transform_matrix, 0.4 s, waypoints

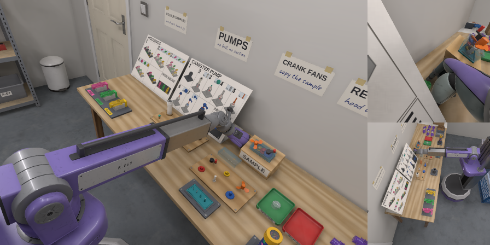R 822 -311 15, 57 -3 -82, -4 -100 0, 6, tips 15 28 121, 17 65 123, 7 33 78, -8 29 71, -16 30 61. Base. Camera -45 -410 745, 69 35 -63, 52 -85 10
matrix: 0.821 -0.040 0.569 0.822 -0.031 -0.999 -0.026 -0.311 0.570 0.004 -0.822 0.015; gripper: 0.006; thumb: 0.015 0.028 0.121; index: 0.017 0.065 0.123; middle: 0.007 0.033 0.078; ring: -0.008 0.029 0.071; little: -0.016 0.030 0.061
base: 0.000 0.000 0.000

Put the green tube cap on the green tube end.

matrix: 0.820 -0.039 0.571 0.822 -0.033 -0.999 -0.021 -0.311 0.572 -0.002 -0.820 0.043; gripper: 0.000; thumb: 0.018 0.049 0.113; index: 0.019 0.043 0.116; middle: 0.007 0.031 0.073; ring: -0.008 0.028 0.066; little: -0.016 0.030 0.058
